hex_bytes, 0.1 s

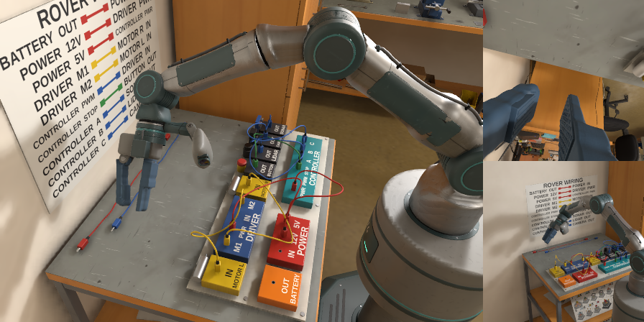R -186 578 524, -10 72 -68, 97 -8 -23, 26. Base. Camera 726, 4 65 76, 100 -5 0

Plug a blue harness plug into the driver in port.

8F671C7E486C73D81EB60800800800
